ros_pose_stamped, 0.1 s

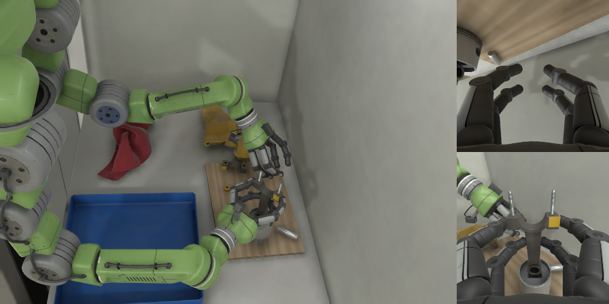R 555 -94 169, 72 70 1, 70 -72 -1, 67, tips 18 -41 146, 18 42 146, -18 17 146, -18 -16 146. L 630 44 112, 54 -42 -72, 61 79 0, 30, tips 18 23 146, 18 -23 147, -18 -23 147, -18 23 147. Base. Camera 275 -760 1011, 18 69 -71, 98 -15 10
right_pose: {position: {x: 0.5545, y: -0.0939, z: 0.1689}, orientation: {x: -0.654, y: -0.262, z: -0.657, w: 0.269}}
right_gripper: {position: 0.0666}
right_thumb: {thumb_x: 0.0184, thumb_y: -0.0410, thumb_z: 0.1463}
right_index: {index_x: 0.0184, index_y: 0.0417, index_z: 0.1462}
right_middle: {middle_x: -0.0184, middle_y: 0.0173, middle_z: 0.1462}
right_ring: {ring_x: -0.0184, ring_y: -0.0162, ring_z: 0.1462}
left_pose: {position: {x: 0.6298, y: 0.0443, z: 0.1120}, orientation: {x: 0.300, y: 0.879, z: -0.121, w: 0.351}}
left_gripper: {position: 0.0301}
left_thumb: {thumb_x: 0.0184, thumb_y: 0.0228, thumb_z: 0.1464}
left_index: {index_x: 0.0184, index_y: -0.0233, index_z: 0.1465}
left_middle: {middle_x: -0.0184, middle_y: -0.0233, middle_z: 0.1465}
left_ring: {ring_x: -0.0184, ring_y: 0.0233, ring_z: 0.1465}
base: {forward: 0.0000, left: 0.0000, turn_left: 0.000}

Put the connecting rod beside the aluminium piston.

right_pose: {position: {x: 0.5546, y: -0.0941, z: 0.1639}, orientation: {x: -0.653, y: -0.262, z: -0.658, w: 0.268}}
right_gripper: {position: 0.0521}
right_thumb: {thumb_x: 0.0184, thumb_y: -0.0123, thumb_z: 0.1398}
right_index: {index_x: 0.0184, index_y: -0.0005, index_z: 0.1338}
right_middle: {middle_x: -0.0184, middle_y: -0.0207, middle_z: 0.1252}
right_ring: {ring_x: -0.0184, ring_y: 0.0208, ring_z: 0.1252}
left_pose: {position: {x: 0.6294, y: 0.0440, z: 0.1122}, orientation: {x: 0.299, y: 0.879, z: -0.122, w: 0.351}}
left_gripper: {position: 0.0303}
left_thumb: {thumb_x: 0.0184, thumb_y: 0.0229, thumb_z: 0.1462}
left_index: {index_x: 0.0184, index_y: -0.0235, index_z: 0.1462}
left_middle: {middle_x: -0.0184, middle_y: -0.0235, middle_z: 0.1462}
left_ring: {ring_x: -0.0184, ring_y: 0.0234, ring_z: 0.1462}
base: {forward: -0.0002, left: 0.0001, turn_left: 0.000}
